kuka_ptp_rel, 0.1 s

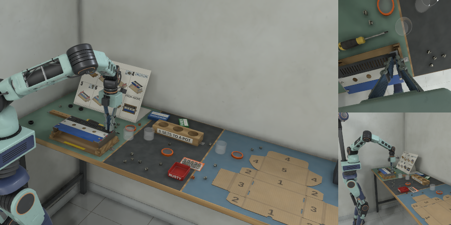R joints 71 59 64 104 -62 61 -160, 468 -214 95, 0 0 -100, -2 -100 0, 9. Torso joints 426. Base. Camera -824 -1027 962, 83 33 -45, 41 -91 9

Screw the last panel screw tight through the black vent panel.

PTP_REL {A1 -0.09, A2 0.10, A3 -0.12, A4 -0.05, A5 -0.09, A6 -0.07, A7 0.03}
GRIP(0.2)
